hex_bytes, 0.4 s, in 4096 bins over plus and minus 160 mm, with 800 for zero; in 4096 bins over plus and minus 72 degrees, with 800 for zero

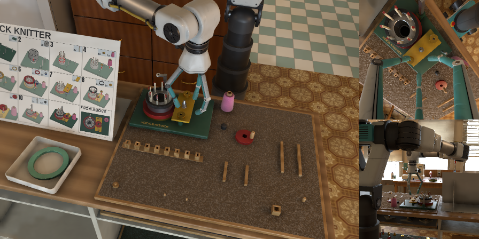R 59 683 716, -2 100 2, 99 1 10, 58, tips 0 -35 199, 30 18 199, -31 18 199. Base. Camera 1583, 3 72 69, 100 -4 0

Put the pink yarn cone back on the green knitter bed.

9A5BD77627FA7E67D2A5D80080080080080080080180E80C800800800
